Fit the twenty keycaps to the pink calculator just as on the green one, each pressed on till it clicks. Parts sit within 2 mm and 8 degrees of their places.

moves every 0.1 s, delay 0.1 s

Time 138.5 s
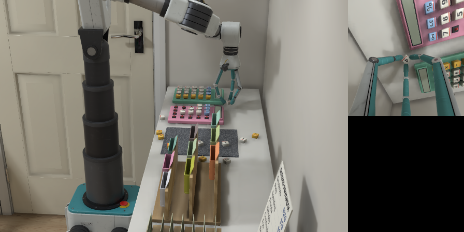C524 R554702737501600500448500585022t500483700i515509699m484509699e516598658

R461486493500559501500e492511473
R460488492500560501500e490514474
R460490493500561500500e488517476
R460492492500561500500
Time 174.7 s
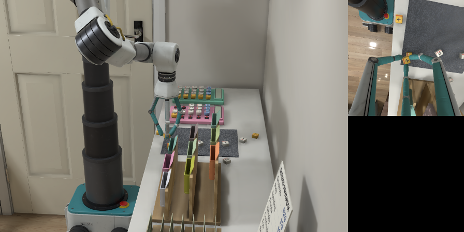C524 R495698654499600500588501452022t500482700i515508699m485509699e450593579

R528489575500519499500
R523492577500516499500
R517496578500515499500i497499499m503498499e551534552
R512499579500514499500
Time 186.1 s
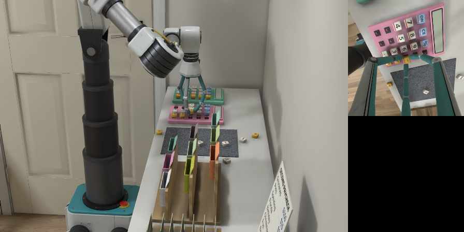C524 R516700706500600500564500423022t500482699i516509699m485509700e489619620

hold
hold
hold
R499501501500501500500
R499502501500502500500
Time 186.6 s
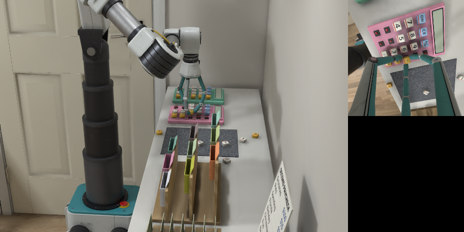C524 R516701706500600500564500423022t500482699i516509699m485509700e489619620

R499504501
R499504501
R499505501
R499504501
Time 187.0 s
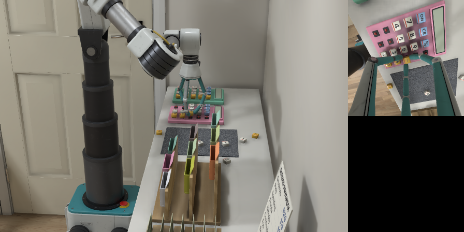C524 R516702706500600500563500422022t500482699i516509699m485509700e488620620

R500504501
R500503501
R500503501
hold
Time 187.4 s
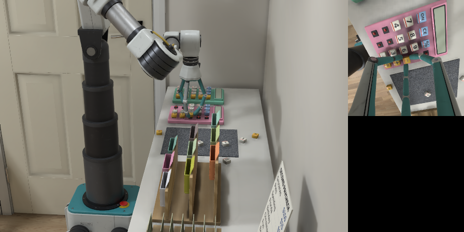C524 R516704706500600500563500422022t500482699i516509699m485509700e488620620

R499501501
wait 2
Rt500501500i498499500m502499500
Rt500499500i500499500m500500501
Ri501500500m499500500
Rt500498500i502501500m498501500
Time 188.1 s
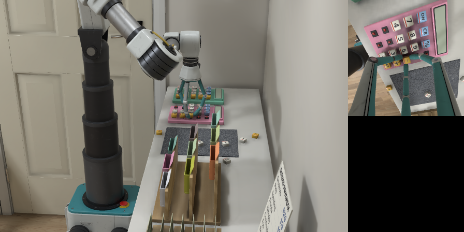C524 R516704706500600500563500422023t500481699i516509700m485509701e488621620

Rt500498500m498501499
hold
Rt500498500
hold
R499497501t500497500
R499493501
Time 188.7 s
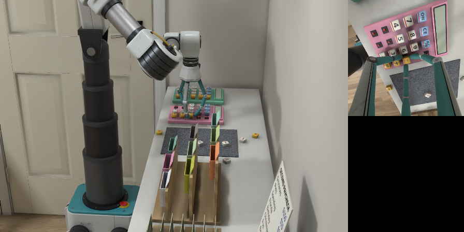C524 R516704706500600500563500422027t500481699i518510700m483510700e488621620

R500489501t500497501
R501487499t500498501
R504488496t500501500m499501500
R508492491
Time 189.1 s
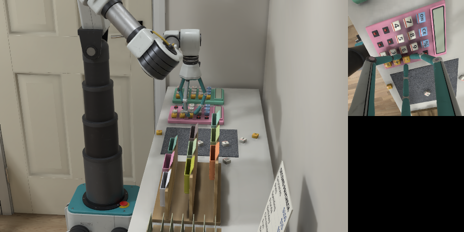C524 R516702706500600500563500422029t500478700i518510700m483510700e488620620

R509497489e501491490
R508501490
R506506493
R503512497i500501500
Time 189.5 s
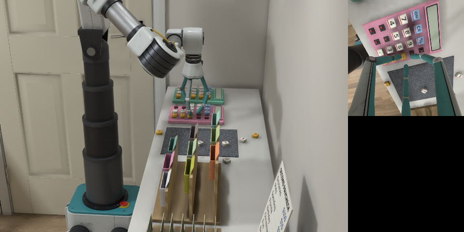C524 R519701703500600500563500422029t500479699i518510700m482511700e489617617

R501517500
R499520500t500500501
R500521499
Rt500497503
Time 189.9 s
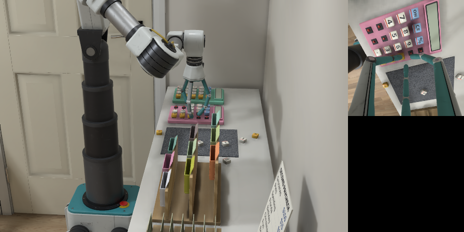C524 R519702703500600501563501423027t500482697i518511700m482511700e488618617

hold
Rt500494506
Rt500493506
Rt500492507
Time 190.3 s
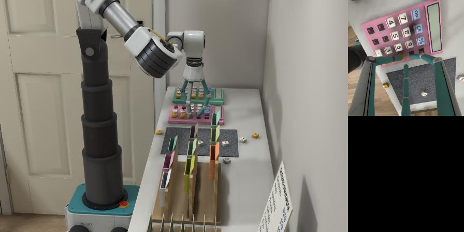C524 R519703703499600503564503423026t500484696i518511700m482511700e488618617

Rt500491506
R502515497t500488506i502501500m498501500
R502506497t500487506
R506496495497498498500t500487505
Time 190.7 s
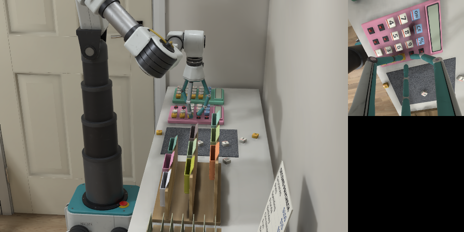C524 R519702703499600503564503423028t500482698i519511700m481511700e488618617

R512485492497493498500t500488504
R524479487497485497500t500490503e510478492
R539477480497475496500t500497500e513469489
R552481472497467495500t500505498e514465487
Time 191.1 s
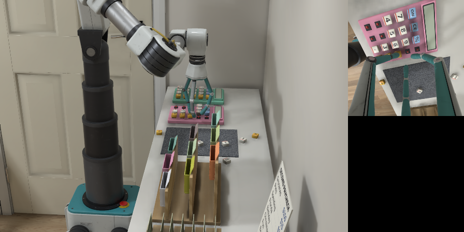C524 R524698700501600500570500429038t500469703i520512700m480512700e491613615

R561488467497461495500t500507497e513466488
R566494464497459495500e512469491
R568499463496458495500e512473495
R568504463495457495500e511478499
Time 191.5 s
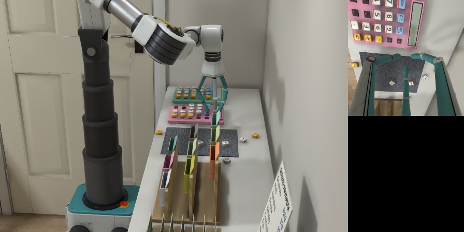C524 R540695691505600499590495457034t500476700i520512700m480512700e494605613

R567509463495457495500e512482503
R563513466495460496500
R556516470495464496500
R544517477495472497500
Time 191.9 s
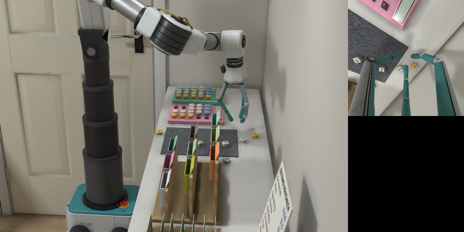C524 R564698677511599497599489507034t500476700i520512700m480512700e499598615

R529518484496480497500
R517516491
R507512496
R502507499500498499500
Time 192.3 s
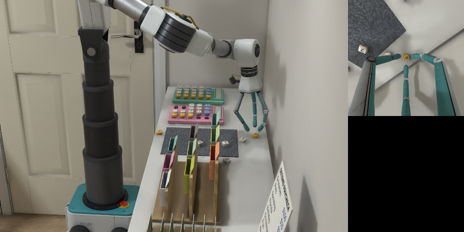C524 R574703672514599496595488527034t500476700i520512700m480512700e500599617

hold
R499501501
hold
hold
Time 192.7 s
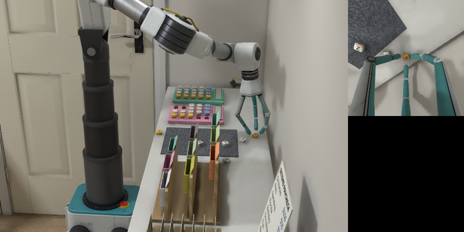C524 R575705672514599497595487529034t500476700i520512700m480512700e500600618

hold
R499501501
R498503502500501500500
R498506502
R499508502
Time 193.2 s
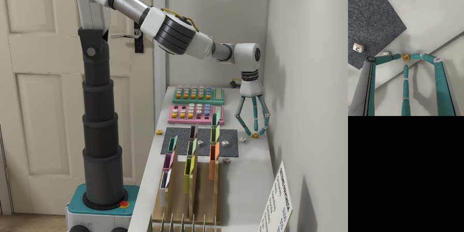C524 R575706672514599497595487529034t500476700i520512700m480512700e500600618

R499508501
R499508501
R499505501
R499503501
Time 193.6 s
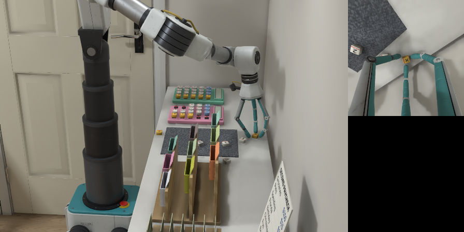C524 R575709672514599497595487528034t500476700i520512700m480512700e500602619

hold
hold
Rt500504500i497498500m503498500
Rt500506500i495497500m505497500
Ri495497500
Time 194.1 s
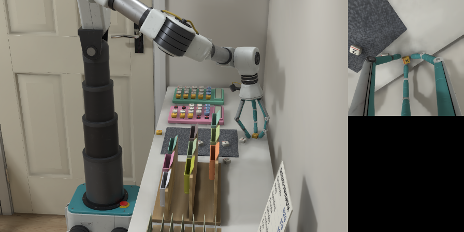C524 R574709672514599497595487528032t500477700i519511700m481511700e500602619

Rt500506500i495497500m505497500
Rt500501500i495497500m505497500
Rt500503499i496498498m504497498
hold
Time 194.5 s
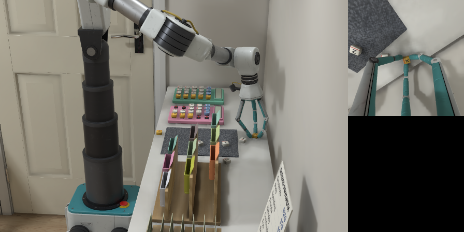C524 R575709672514599497595487528022t500482700i515509701m485509701e500602619

R499498501m503498498
R498494502500501500500i497498499
R495487504500503500500e501493496
R490479508500507500500
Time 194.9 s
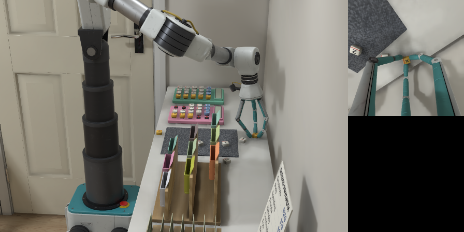C524 R574709672514599497595487528022t500482700i515509699m485509699e500602619

R477474516500515501500
R464473525500523501500
R451474534501532501500
R441477540501538501500e496508500
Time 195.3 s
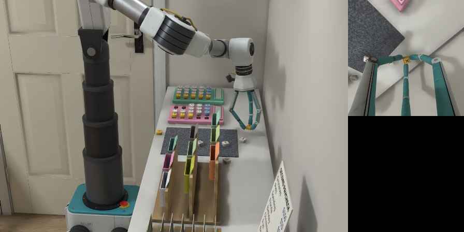C524 R567702677513599495599488512022t500482700i515509699m485509699e500600617

R436481544500542501500
R434485546500544501500
R433491546499544501500
R434496545499544500500
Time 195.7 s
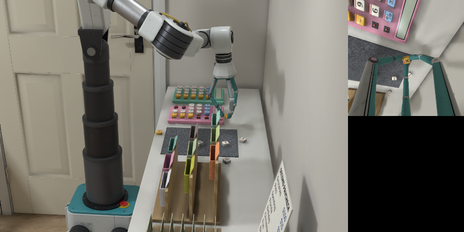C524 R545696692508599490592489463022t500482700i515509699m485509699e498606620

R439501542499540500500e495531524
R447505536498536499500e495528523
R461509527499527499500
R473512519499518500500
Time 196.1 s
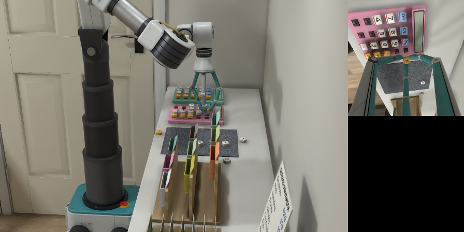C524 R529697703504599487573488432022t500482700i515509699m485509699e497614625

R485512510499510500500
R492509505
R497507502
hold
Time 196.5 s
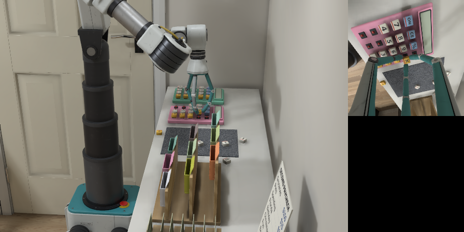C524 R524700706503599485564487424022t500482700i515509699m485509699e496619630

hold
hold
hold
R499501501500499500500
R499502501501498500500
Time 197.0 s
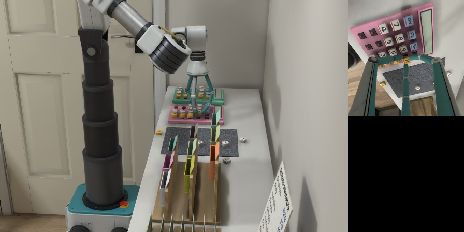C524 R524701706503599485564487424022t500482700i515509699m485509699e495619630

R499504501
R499504500
R499505500
R499504501
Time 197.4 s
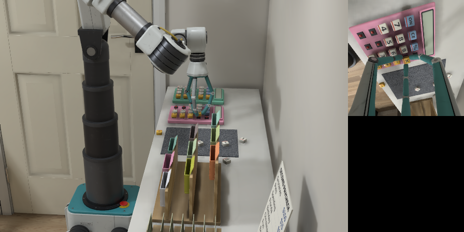C524 R524703706503599486565488425022t500482700i515509699m485509699e495619629

R499504501
R499503501i498497499m503499499
R499503501
hold
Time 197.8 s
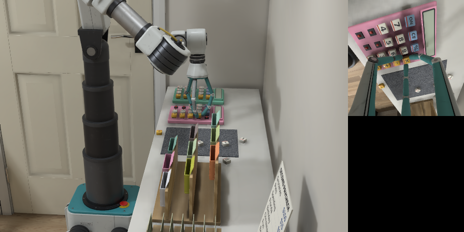C524 R524704706503599486565488425022t500482700i515508699m485509699e495620630

R499501501
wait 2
Rt500501500i498499500m501498500
Rt500499500i500500501m500499500
Ri501500500m499501500
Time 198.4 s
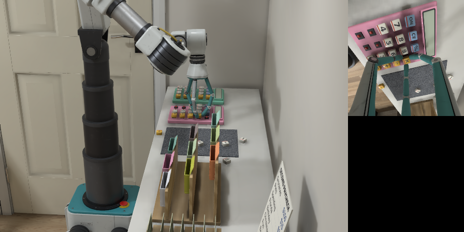C524 R524704706503599486565488425022t500483699i515508700m485510700e495620630

Rt500498500i502501500m499501500
Rt500497500i502501499m498501500
hold
hold
R499500501t500496501
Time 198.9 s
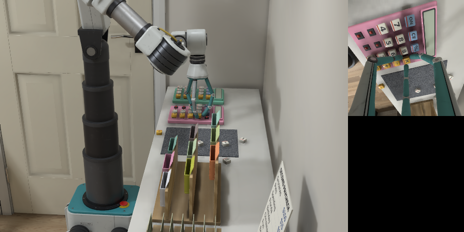C524 R524704706503599486565488425026t500482699i518510699m482511700e495620630

R499498501
R499495501t500495501
R500490500
R501487499501500500500t500495501
R504487496505500501500t500496501
R508490489509500502500t500500501
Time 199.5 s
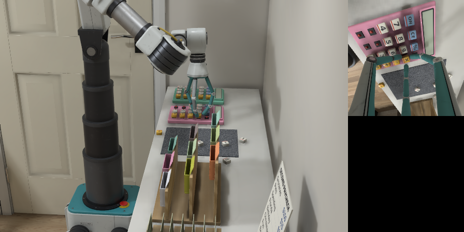C524 R524703706503599486565488425029t500478699i518510699m482511700e495620629

R511495486512500502500t500502500
R510500487510500502500
R506505492508500501500t500502499
R503512497e494500491
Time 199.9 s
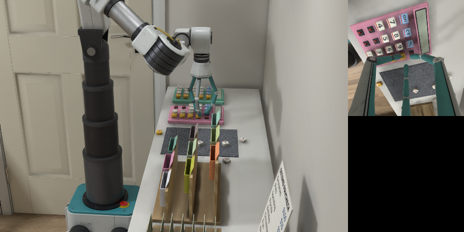C524 R527701702501600497565497424029t500478700i518510699m482511700e491617621

R501517499i500501500
R500520500
R500522499t500499502
Rt500497503
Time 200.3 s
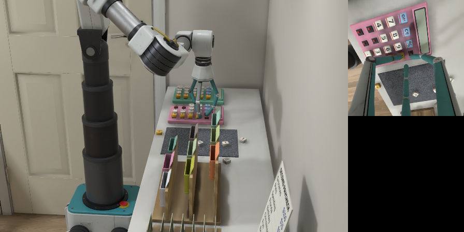C524 R527702702500600502566501425027t500481697i518510699m482511700e490617619

Rt500496504
Rt500494505
Rt500493506
Rt500492506
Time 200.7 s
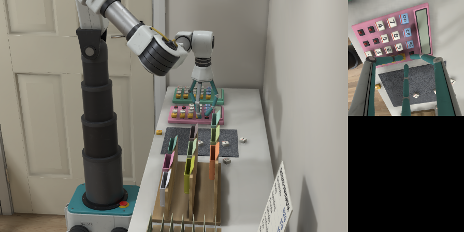C524 R527703703499600503566503425026t500484696i518511699m482511700e490617619

Rt500491507
R502515497t500488506i503501500m498501500
R502506498
R498497496497500499500t500487505i502501500
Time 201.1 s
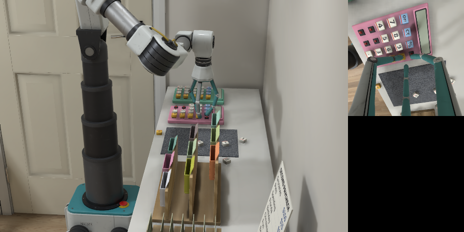C524 R527702702499600503566503425030t500481699i520511699m481512700e490617619

R490487493497497499500t500488504m499500500
R476481488497491499500t500489503
R460480481498485499500t500494501e486485471
R447485473499479500500t500504498
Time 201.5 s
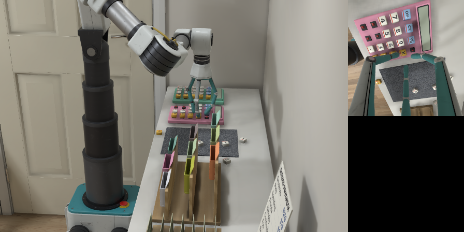C524 R524699700499600501569501428038t500469703i520512699m480512700e489616617

R439494468500476501500t500507497
R435501466500474501500
R434507466500475501500t500503499
R437511469500477500500e461491464
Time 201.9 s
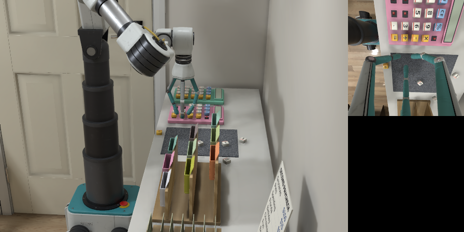C524 R506697690499600500585501448034t500476700i520512699m480512700e481612605

R445513473500480499500
R457515480500484499500
R471516487500489500500
R484514493
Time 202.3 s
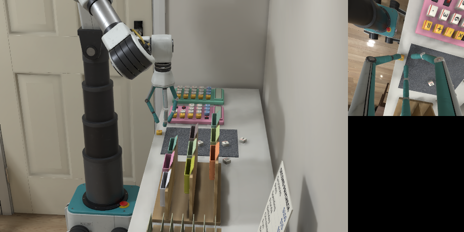C524 R489701681500600501594500467034t500476700i520512699m480512700e469610595

R492511498
R497507500
hold
R499501501
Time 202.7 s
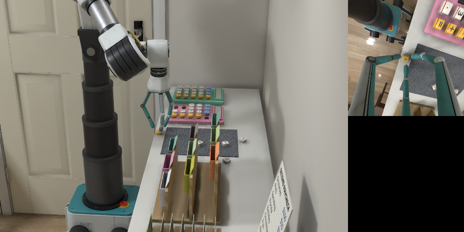C524 R486705680500600501596500471034t500476700i520512699m480512700e466611594

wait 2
R500501501
R500503501
R500506501
R499508501
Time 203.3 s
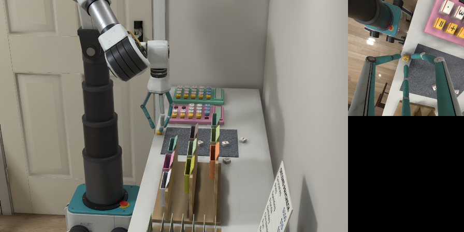C524 R487706680500600500596500470034t500476700i520512699m480512700e466611594

R499509501
R499509501500499499500
hold
R500503501
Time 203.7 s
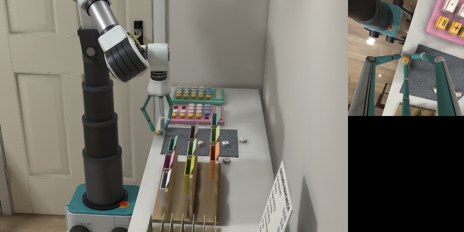C524 R486709680500600500596501471034t500476700i520512699m480512700e466612595

R499501501
hold
hold
hold
